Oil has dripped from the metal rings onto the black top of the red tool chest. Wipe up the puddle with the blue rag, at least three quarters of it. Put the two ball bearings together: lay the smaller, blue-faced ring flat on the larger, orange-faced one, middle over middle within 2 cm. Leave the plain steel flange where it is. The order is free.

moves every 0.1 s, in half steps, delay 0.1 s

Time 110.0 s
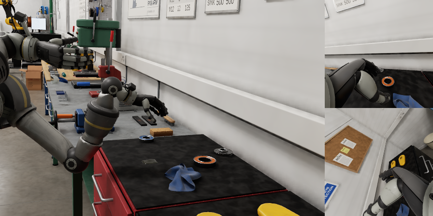C513 R444516489582486556557531424081t513490603i518589604m503590605r489590602l476588586e375556420 L502584557554581475435522428053t513493604i518428606m503428605r490427602l477427592e424623556

L566580449509534527500t501482498i500508499m500504499e506492501
L555584457508530523500t500499500i500502500m500502500r500501500
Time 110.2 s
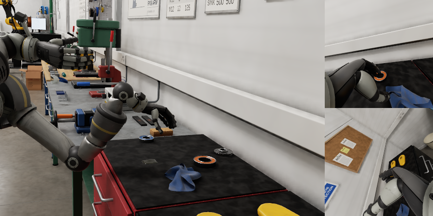C513 R444516489582486556557531424081t513490603i518589604m503590605r489590602l476588586e375556420 L508593551542587472424516437044t513486604i518431605m503429605r490429602l477428592e424622557

L546586465505524517500t500505500
L534572473504516511500
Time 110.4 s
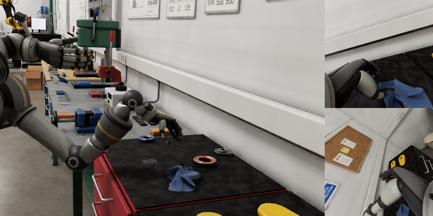C513 R444516489582486556557531424081t513490603i518589604m503590605r489590602l476588586e375556420 L513603547532590471417512445043t513487604i518432605m503430605r490429602l477428591e424623557

L521552482503512508500
L511526492501506504500
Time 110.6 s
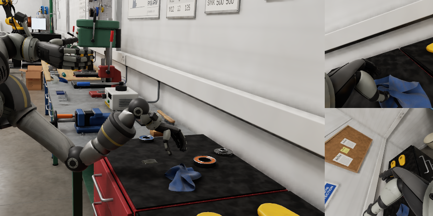C513 R444516489582486556557531424081t513490603i518589604m503590605r489590602l476588586e375556420 L516609545528592471414510449047t513491604i518431606m503430605r490429602l477428591e424623557

L504508497
L500500500500500500500
